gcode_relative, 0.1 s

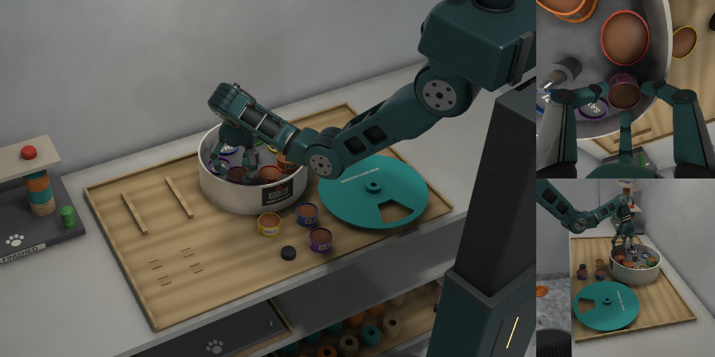R 550 121 112, -5 10 -99, -40 91 11, 55, tips 0 -36 152, 30 17 152, -31 18 152. Base. Camera -566 960 1333, 57 -48 -67, -64 -77 0

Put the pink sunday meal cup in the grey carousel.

G91 G1 X-13.7 Y1.6 Z8.9 A-1.2 B-0.7 C0.5 S65.9
M100 (index) 1.4 0.2 0.0
